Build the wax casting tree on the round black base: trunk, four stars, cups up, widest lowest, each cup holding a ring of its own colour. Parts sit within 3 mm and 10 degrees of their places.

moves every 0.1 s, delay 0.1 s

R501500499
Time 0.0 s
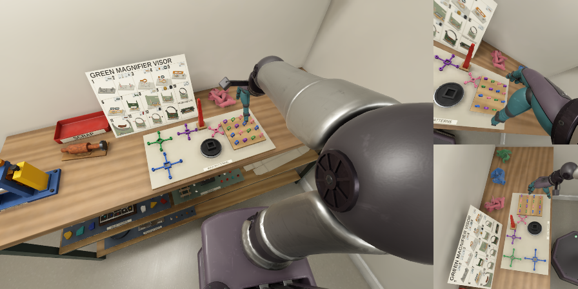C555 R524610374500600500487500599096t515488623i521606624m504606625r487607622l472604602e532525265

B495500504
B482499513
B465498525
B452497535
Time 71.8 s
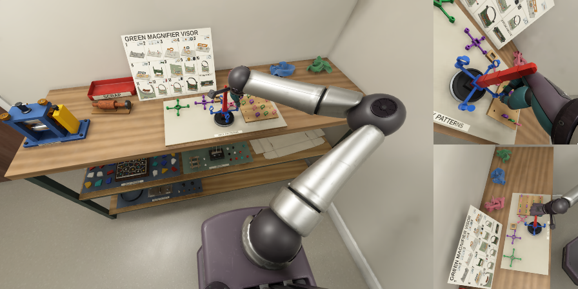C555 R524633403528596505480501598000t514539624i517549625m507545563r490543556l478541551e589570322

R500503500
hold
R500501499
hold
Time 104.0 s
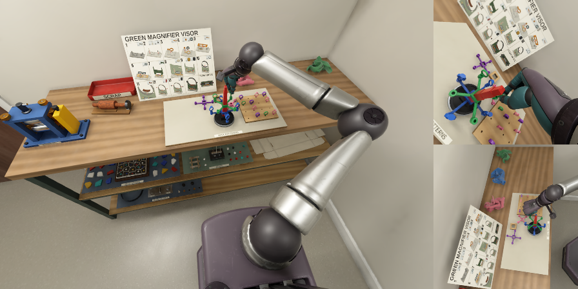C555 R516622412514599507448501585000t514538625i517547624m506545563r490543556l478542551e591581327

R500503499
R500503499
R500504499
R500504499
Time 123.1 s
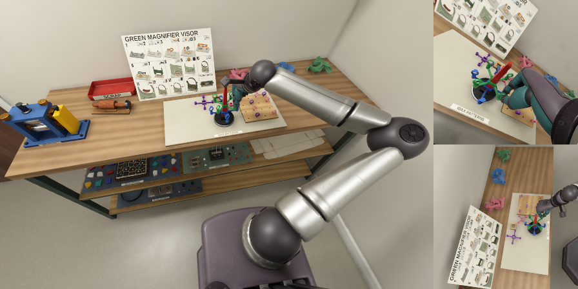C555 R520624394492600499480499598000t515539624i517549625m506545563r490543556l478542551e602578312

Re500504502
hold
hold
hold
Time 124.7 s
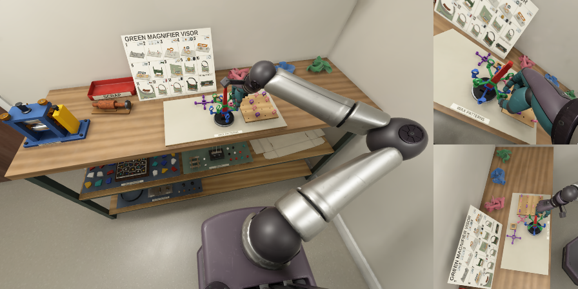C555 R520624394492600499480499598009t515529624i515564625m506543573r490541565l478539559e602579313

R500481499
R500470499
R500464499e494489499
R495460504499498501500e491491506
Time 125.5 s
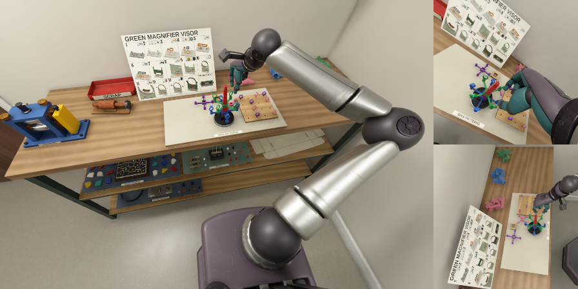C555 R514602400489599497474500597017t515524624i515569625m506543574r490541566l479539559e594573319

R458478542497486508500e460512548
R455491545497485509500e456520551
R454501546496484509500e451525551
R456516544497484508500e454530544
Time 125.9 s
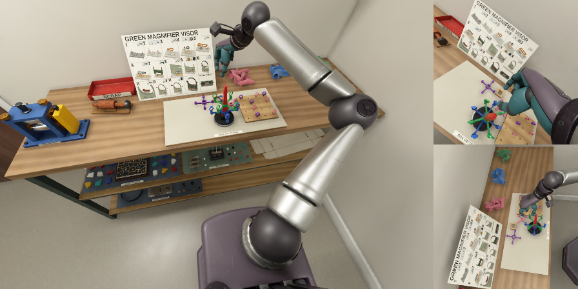C555 R500597415481598489457501590018t515523624i515570625m506543574r490541566l479539559e580579335

R461530539497485508500e458536539
R472539528498488506500
R482539518499493504500
R489536511500497503500
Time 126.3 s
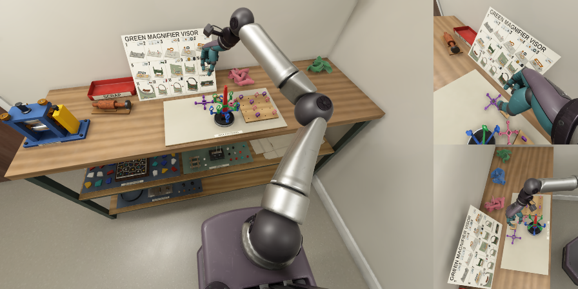C555 R488609425476595483444501583018t515523624i515570625m506543574r490541566l479539559e569589346

R492534508500499502500
R493536506500499501500e498522506
R495537504e500523505
R496538503
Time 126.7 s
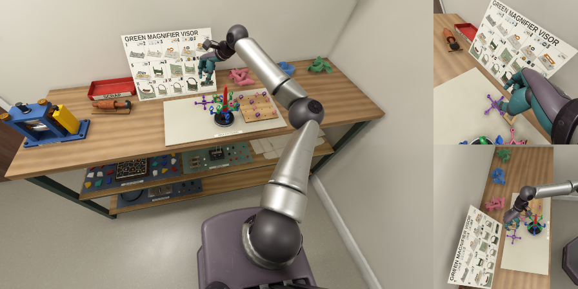C555 R486621428475595482443500582018t515523624i515570625m506543574r490541566l479539559e568596348

R497539502
R498544502
R499548501e505527501
R499544500
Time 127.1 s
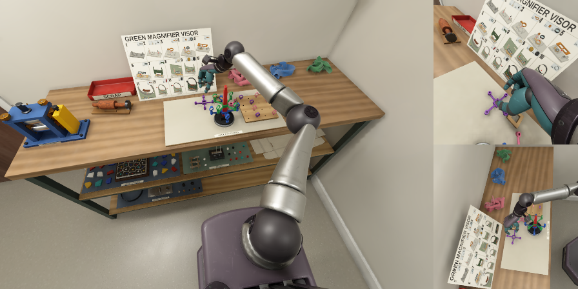C555 R485636429475595482443500582018t515523624i515570625m506543574r490541566l479539559e569604349

R500533499
R500519499
hold
hold
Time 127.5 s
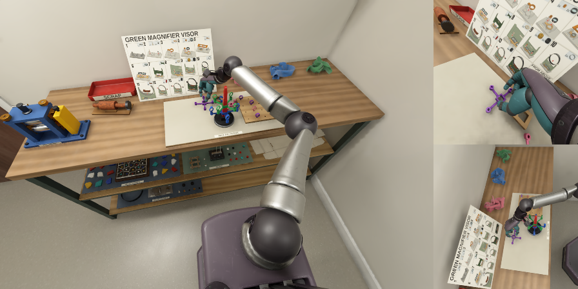C555 R484646429475595482443500582018t515523624i515570625m506543574r490541566l479539559e570609349

hold
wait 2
R501506499
R501513498
R501519498
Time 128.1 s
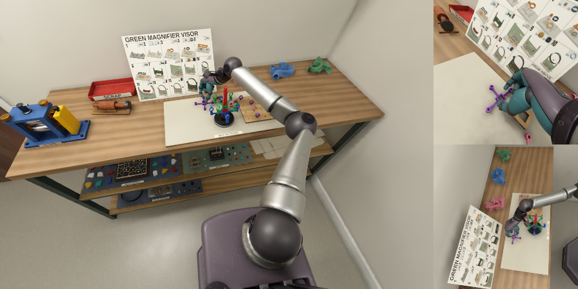C555 R485647429475595482443500582018t515523624i515570625m506543574r490541566l479539559e571610348

R501518498
R500512499
R500506499
hold
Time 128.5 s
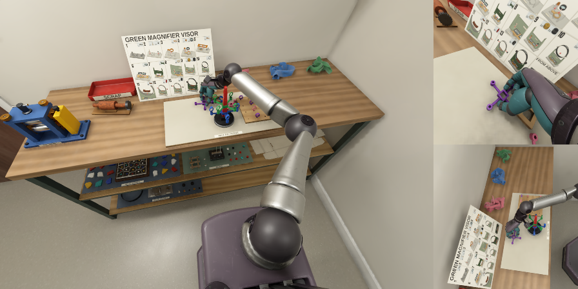C555 R485652429475595482443500582018t515523624i515570625m506543574r490541566l479539559e571612348

Rt500506500i500496500
hold
Rt500506500i500496500
Rt500501500i500499500
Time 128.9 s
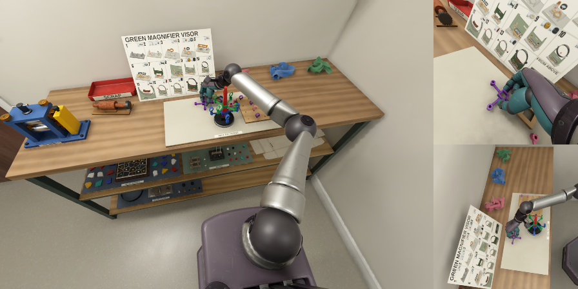C555 R485652429475595482443500582013t515527625i515567625m506543574r490541566l479539559e571612348

Rt501506498i501494498r500500499l500500499
Rt501512497i501489497m500500497r500500497l500500497
R500498499t501515496i502486496
R500489499m500500497r500500497l501500497e498499501
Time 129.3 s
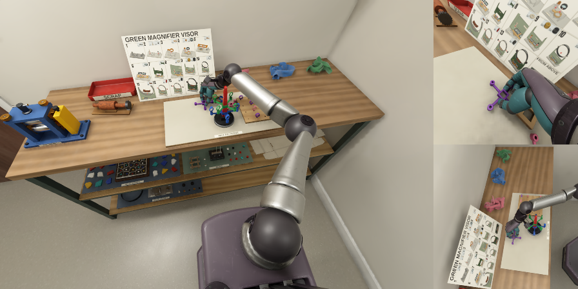C555 R485653429475595482443500582011t515529624i515566625m507543572r490541564l479539557e571612348

R500477499m500500497r500500497l501501498e497492501
R501460498m500500497r500500497l501501498e497483500
R502448497m500500497r500500497l500500498e496475500
R503446496t502514496m500500497r500500497l500500498e497475499
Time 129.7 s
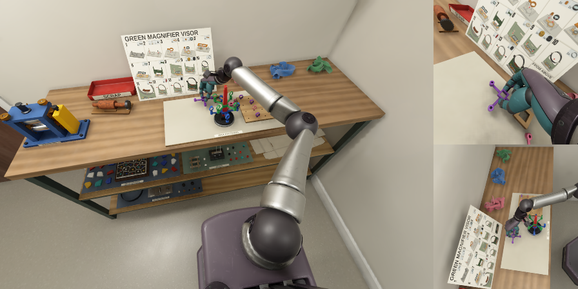C555 R485640429475595482443500582010t515529624i516565625m507544568r490540560l479540554e571606348

R503451496
R504459495m500500497r500501497l500501498
R505459494
R509452490e501477495
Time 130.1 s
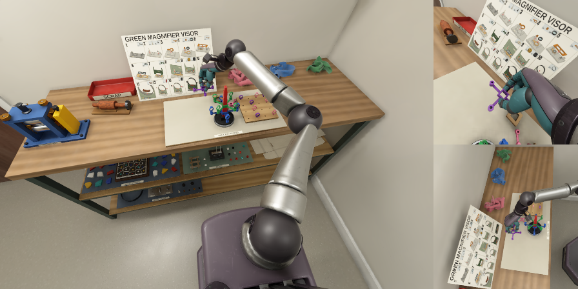C555 R486626428475595482443500582010t515529624i516566625m507544565r490541557l479541552e570599348

R514444485500499500500m500501498r499501499l500501499e505475491
R520443477500498500500e513475486
R526449469500497500500e521479483
R533462462500496500500r500501499e532487478
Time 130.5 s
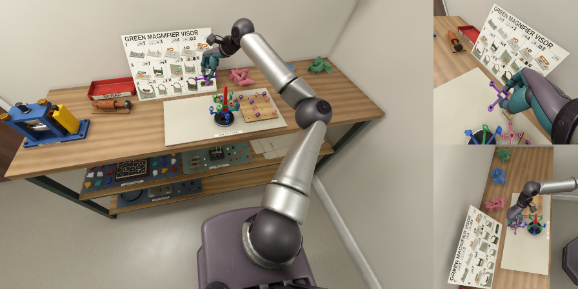C555 R492607421475595482442500581011t515529624i516566625m507545563r490542556l478542551e574590344

R538475456500496500500e539496475
R540484454500496500500e542499471
R538489456500496500500e540502470
R530495465
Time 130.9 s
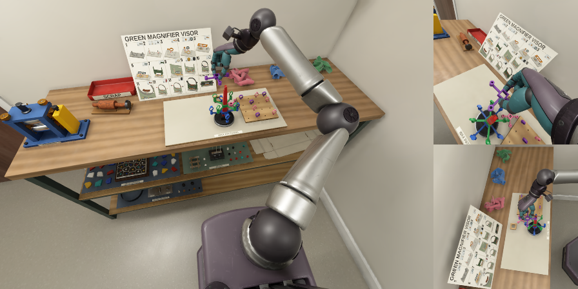C555 R505600407476595482438499578011t515529624i516566625m507545563r490543556l478542551e588589334

R520502476499498500500
R510504488
R503503495499499500500
hold
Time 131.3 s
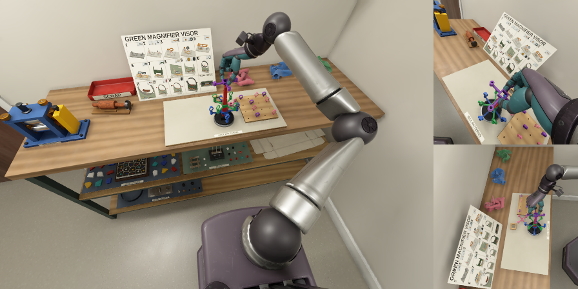C555 R510601401476595481437500577011t515529624i516566625m507545563r490543556l478542551e593590329

hold
R500500499
R501502498500503500500
R501504498500507500500
R501506497499509499500
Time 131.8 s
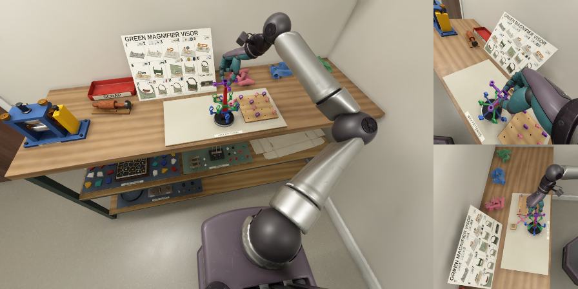C555 R510601401476595481438500578011t515529624i516566625m507545563r490543556l478542551e594590329

R500506498500507499500
R500506498
R500507499
R500507499499501501500
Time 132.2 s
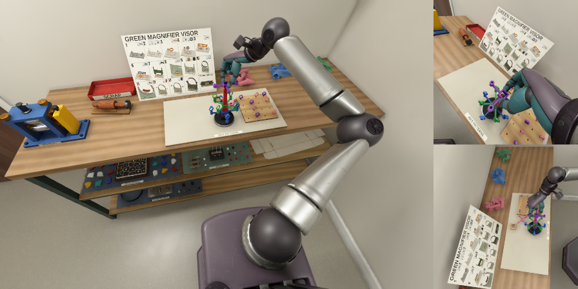C555 R510604400475595482444501583011t515529624i516566625m507545563r490543556l478542551e595589327

R500507500496500503500
R501507501493500505500e498513507
R502507502491500506500t503513496e497515508
R502507502490500507500e497515508
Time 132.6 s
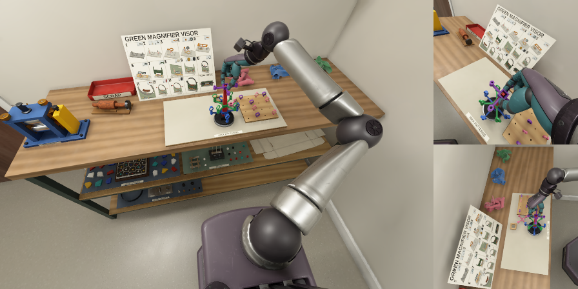C555 R510606401472593478444503583011t515529624i516566625m507545563r490543556l478542551e595592328

R502506502492500505500e497513507
R501506501e499507503
R500504500e499504502
R500503499
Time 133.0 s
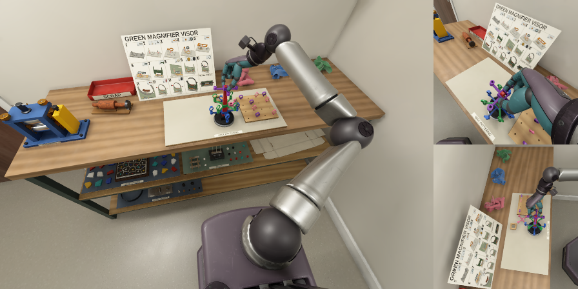C555 R511608401467589470444507582011t516529624i516566625m507545563r490543556l478542551e595595330

R499501498
R499500497
R498500496
hold
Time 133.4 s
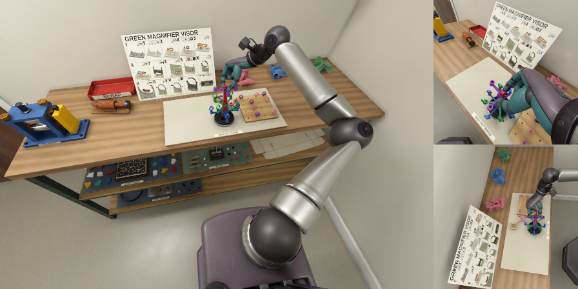C555 R510609401467589470444507582011t516529624i516566625m507545563r490543556l478542551e595595330

R499500498
R499501499
R499502498502500499500
R499502497506500497500
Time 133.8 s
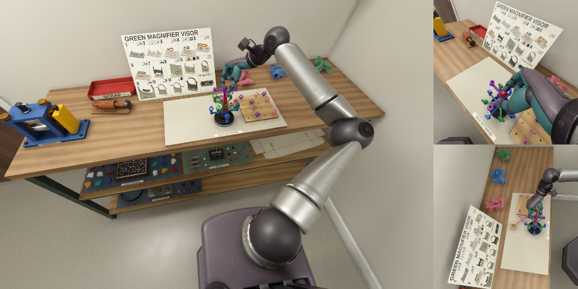C555 R510609401467589470444507582011t516529624i516566625m507545563r490543556l478542551e595596329

R499502497509500494500
R498503496511500493500
R498504497509500494500
R499505498506500496500
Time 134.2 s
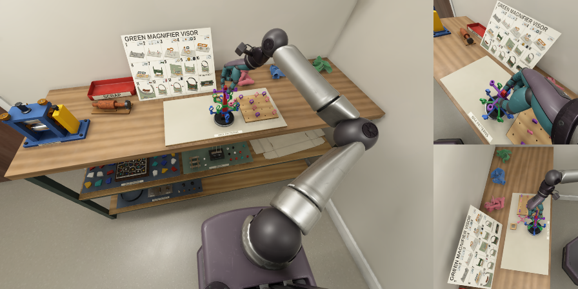C555 R510611400473594479444502583011t516529624i516566625m507545563r490543556l478542551e597593327

R500505499
R501506499
R501506499
R500507499t500513496
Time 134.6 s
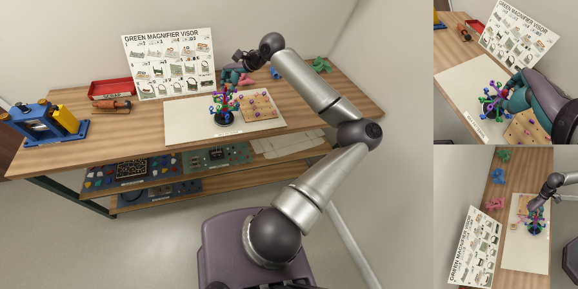C555 R510613400475595482444501583011t516529624i516566625m507545563r490543556l478542551e597593326

R500507499
R500507499e501509502
R500506499e501507501
R500506499
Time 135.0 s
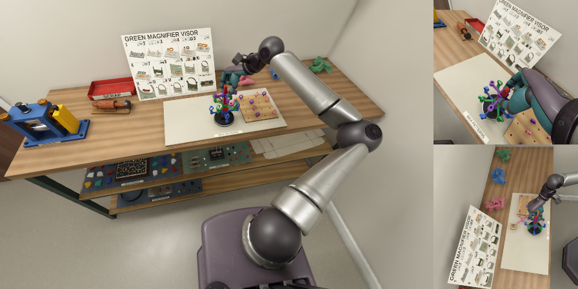C555 R510615400475595482444501583011t515529624i516566625m507545563r490543556l478542551e598596327

R500507498
R500507498
R500506499
R500505499
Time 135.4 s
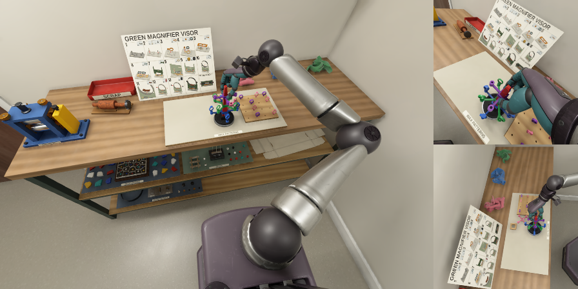C555 R510618400475595482444501583011t515529624i516566625m507545563r490543556l478542551e598596326

hold
hold
hold
hold
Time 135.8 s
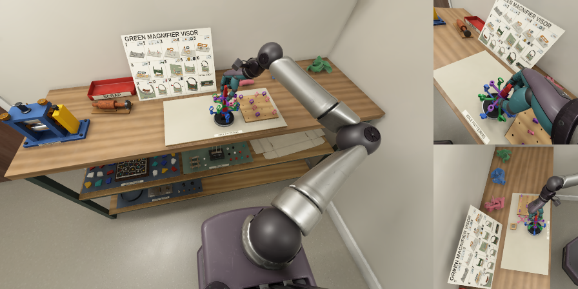C555 R510619400475595482444501583011t515529624i516566625m507545563r490543556l478542551e599597326

Rt502513497
hold
hold
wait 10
Rt502507498i501493498
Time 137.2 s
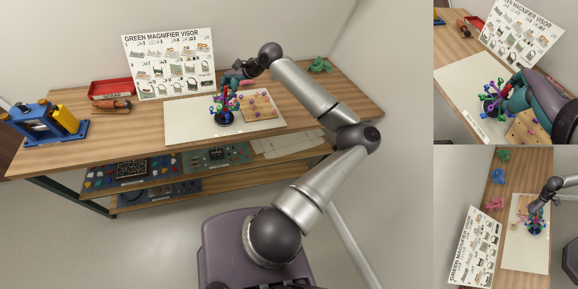C555 R510619400475595482444501583011t515529624i516566625m507545563r490543556l478542551e599597326

Rt500501500i500499500
Rt500498500i500502500
Rt500496500i500503500
Rt500497500
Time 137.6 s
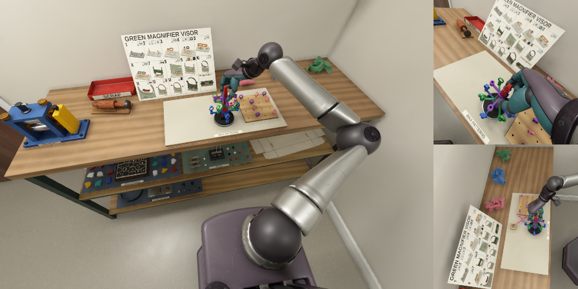C555 R510619400475595482444501583014t515527624i516568625m507545563r490543556l478542551e599597326

hold
R500496500i500501500
R503487502
R508480506501501499500
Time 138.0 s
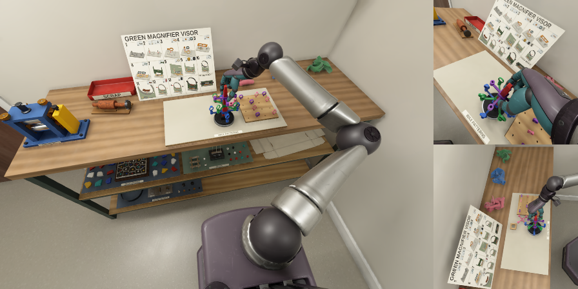C555 R510618400475595482444501583017t515525624i516570625m507545563r490543556l478542551e598596326

R516479512502503496500t500498500i500499500m500499505r500500503l501498502e496488501
R526483519503505493500i499500500m500498507r500499504l501497503
R536489526504507490500m500499509r500498507l500499504
R542497531505508488500t500504500i499497500m499500507r500498508l500499507e496485498
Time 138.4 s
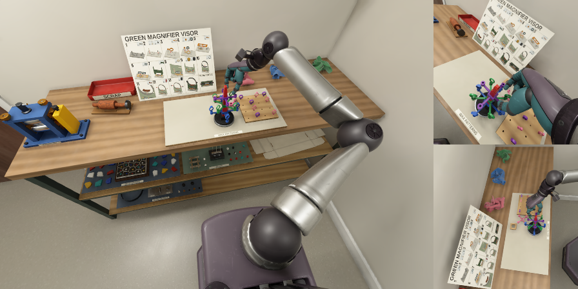C555 R518612407480597486448502585017t515524624i515570625m507543570r490541560l479539554e597591326

R544506533506509487500e497490499
R543515533507509486500i500496500m500501502e498494500
R542522533507510485500t500504499i501496499r500501500e499496499
R542527532507510484500t500501500i500498500r500501500e498497501
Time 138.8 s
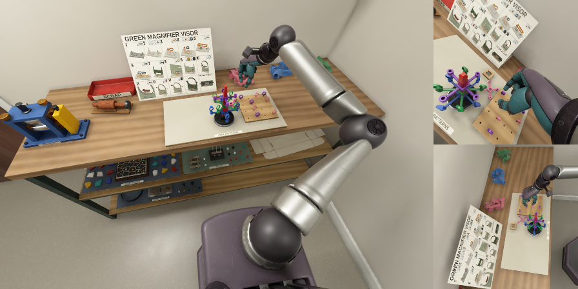C555 R534616418495600494458503591011t515528624i515566625m506543574r490540566l479539560e596589326

R541531531507511485500t500504499i500497499r500500499e498500502
R540532531507510485500t501508498i501493498m500500497r500500497l500500498e497503504
R540533531507510486500t500501500i500499500m499500500r500499500l501500500e496504506
R539533530506509486500t500503499i500497500m500500499r500500499l500500499e494506509
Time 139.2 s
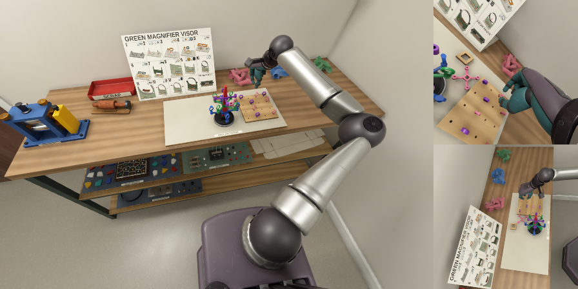C555 R548627430512599501470503595003t516534623i516561624m506544572r490540564l479539559e595589327

R537532529506508487500t499494502i499504502m500500502r500500502l500500501e494507509
R531530524505507489500e495509508
R522526517504505493500
R511519509503503496500i500501500
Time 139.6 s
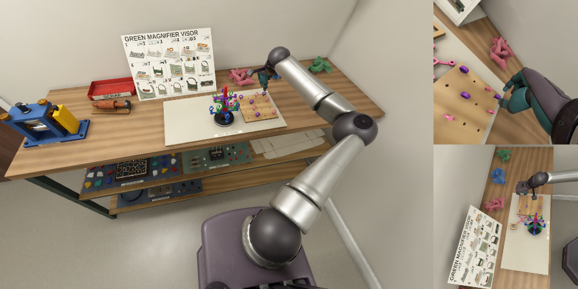C555 R560638439525597505478501598010t515529625i515565626m506543574r490540566l478539560e593592330

R505510503
hold
hold
hold
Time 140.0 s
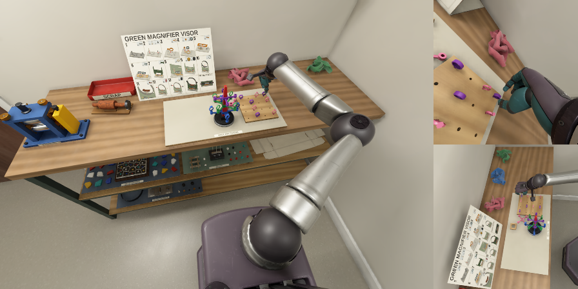C555 R562641440527596506479500598011t514528625i515565625m506543574r490540566l478539560e594592330

R500506499
R501513499
R502519500
R502518500
R501512500e501510502
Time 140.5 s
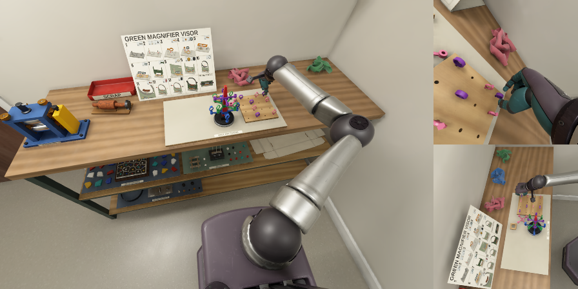C555 R562645440527596506479500598011t514528625i515565625m506543574r490540566l478539560e594594330

Re500506502
R500501499
Rt500507499i500495500
hold
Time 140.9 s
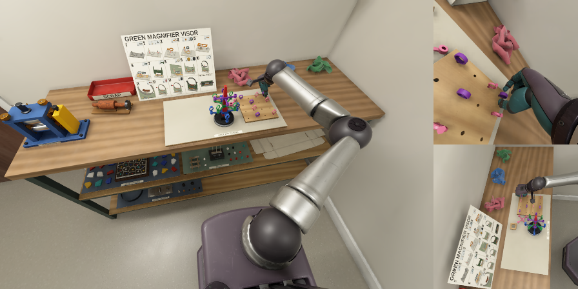C555 R562647440527596506479500598011t515528625i515565625m506543574r490540566l478539560e594596330

Rt500506500i500495500
Rt501504500i501495500
Rt501504500i501495500
Rt500505500i500494500
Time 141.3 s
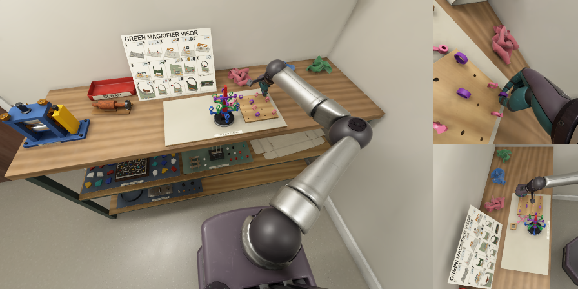C555 R562647440527596506479500598000t515536624i516558626m506543574r490540566l478539560e594596330

Rt500504500i501494500
Rt500504500i501495500
R500497499t500502499i501496499
R499489499t501507497i501492497m500500498r500500498l501500499
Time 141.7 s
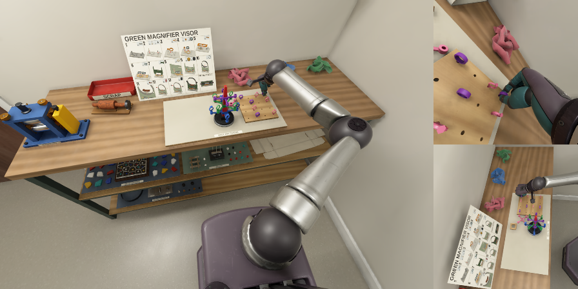C555 R562647440527596506479500598000t515539625i517553626m506543574r490540566l478539560e594596330

R499478498t501510496i501490496m500500497r500500497l501500497
R495468496t501509497m500500497r500500497e496486500
R490464493500502500500m500500497r500500497l501500497e495483499
R479463488500507499500m500500497r500500497e490477501
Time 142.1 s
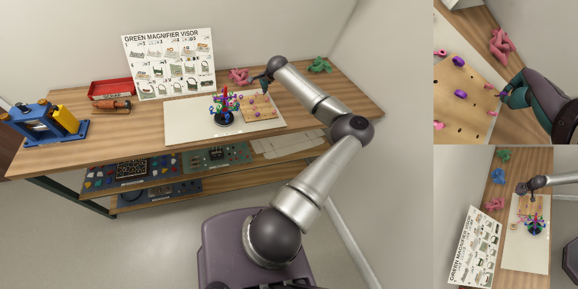C555 R562640440527596506479500598000t515540624i517551625m506544571r490540563l479539557e594592329

R468464483501513499500m500500497r500500497l501500498e484471503
R458467478501517499500m500500497r500500497l500500498e479468505
R452470475501519499500m500500497l500500498e474468507
R448473473501519499500m500500497r500501497l500501498e470469509
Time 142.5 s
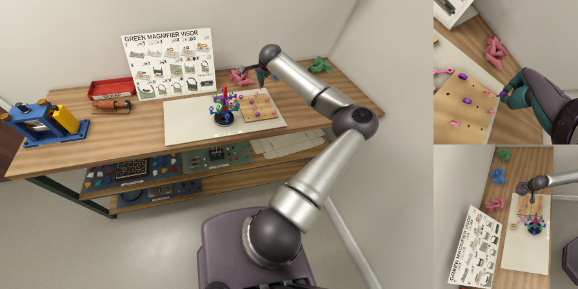C555 R551629434528596503494499600000t515540624i517551625m506544567r490540560l479539554e588581331

R447473472501519499500m500500497l500501498e466471510
R447474472501519499500e463474511
R448473472501519500500m500501498r499501499l500501499e460477512
R448474472501519500500r499501499e457479513
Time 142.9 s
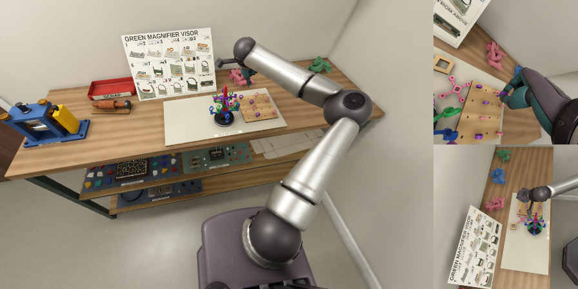C555 R533620425529596498516497599000t515540624i517551625m506544564r491541557l479540552e576572334

R449474472501519500500l500501499e455481512
R450474473501519499500r500501499l500501499e453484512
R453477474501518499500e452482508
R463485480501514499500r500501499e460484504
